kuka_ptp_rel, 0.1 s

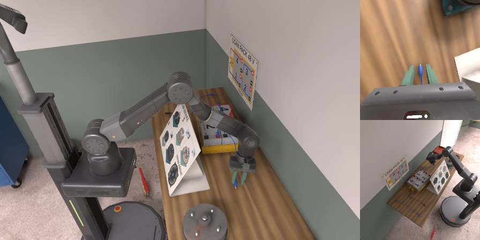R joints -6 67 58 -11 66 101, 679 -42 46, -15 -19 -97, -99 1 16, 30. Torso joints 523. Base. Camera 525 -834 1013, -9 79 -61, 100 7 -6

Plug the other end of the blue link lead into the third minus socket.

PTP_REL {A1 -0.24, A2 0.36, A3 -0.03, A4 0.02, A5 -0.30, A6 0.29}
